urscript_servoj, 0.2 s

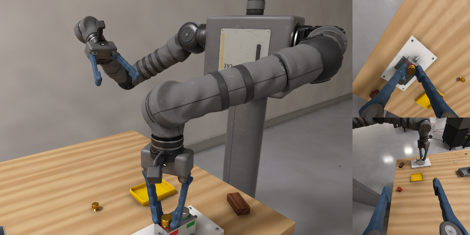R joints 16 54 15 118 -108 115 -75, 426 -290 298, 22 78 -58, 97 -26 1, 124. L joints 89 10 -108 56 -106 89 -149, 658 75 72, 0 0 -100, 22 -98 0, 24. Camera 1063 367 466, -79 -53 -32, -56 83 2
servoj([0.2819, 0.9387, 0.2705, 2.0625, -1.8879, 1.9986, -1.3102]) # right
rq_move(0) # right
servoj([1.5618, 0.1811, -1.8841, 0.9748, -1.8554, 1.5571, -2.6057]) # left
rq_move(206) # left

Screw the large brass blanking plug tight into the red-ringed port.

rq_move(175) # left
